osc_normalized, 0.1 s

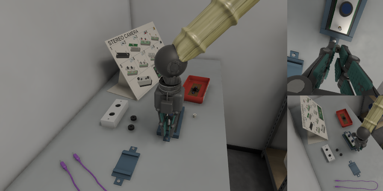R 764 -11 71, 0 1 -100, -99 -16 0, 11. Camera 609 433 498, 40 -74 -54, -89 -45 -5

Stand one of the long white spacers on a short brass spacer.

[0.021, -0.054, 0.043, 0.000, 0.000, 0.000, 0.86]
